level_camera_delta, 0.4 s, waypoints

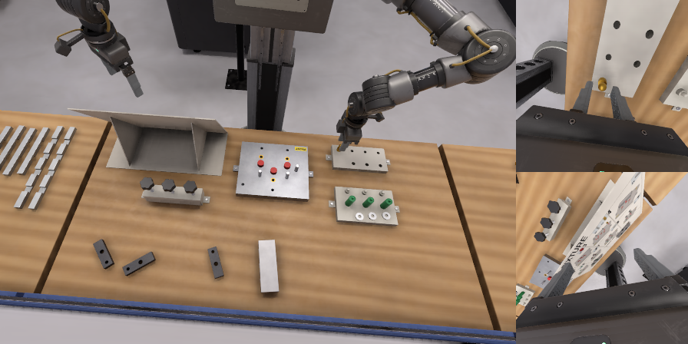R -344 524 563, 0 100 0, -74 0 67, 110. L 335 796 561, 0 100 0, -7 0 -100, 34. Base. Camera 857, 3 88 48, 100 -3 0

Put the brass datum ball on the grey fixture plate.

R500500500 L500527500500500500500 B500500500
